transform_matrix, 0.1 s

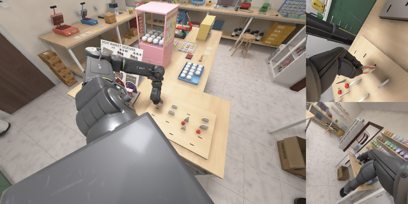R 480 -350 1312, 38 0 -92, 92 0 38, 81, tips 13 -10 103, 18 89 104, 3 90 105, -11 90 102, -24 88 86. L 339 390 924, 31 -17 -94, 86 47 20, 1, tips 12 -29 105, 20 -41 105, 6 -43 105, -8 -34 51, -18 -34 46. Base. Head 57 54. Camera 92 62 1473, 32 50 -80, 84 -55 0
right matrix: 0.003 0.923 0.384 0.480 1.000 -0.003 -0.002 -0.350 -0.001 0.384 -0.923 1.312; gripper: 0.081; thumb: 0.013 -0.010 0.103; index: 0.018 0.089 0.104; middle: 0.003 0.090 0.105; ring: -0.011 0.090 0.102; little: -0.024 0.088 0.086
left matrix: -0.403 0.862 0.307 0.339 0.868 0.466 -0.170 0.390 -0.289 0.198 -0.936 0.924; gripper: 0.001; thumb: 0.012 -0.029 0.105; index: 0.020 -0.041 0.105; middle: 0.006 -0.043 0.105; ring: -0.008 -0.034 0.051; little: -0.018 -0.034 0.046
base: 0.000 0.000 0.000
head: 0.994 0.935

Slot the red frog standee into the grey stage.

right matrix: 0.003 0.923 0.384 0.480 1.000 -0.003 -0.001 -0.349 0.000 0.384 -0.923 1.312
left matrix: -0.403 0.863 0.307 0.339 0.868 0.466 -0.171 0.391 -0.290 0.197 -0.936 0.926; gripper: 0.000; thumb: 0.014 -0.036 0.103; index: 0.020 -0.038 0.104; middle: 0.005 -0.041 0.103; ring: -0.008 -0.035 0.050; little: -0.017 -0.034 0.046
head: 0.991 0.935
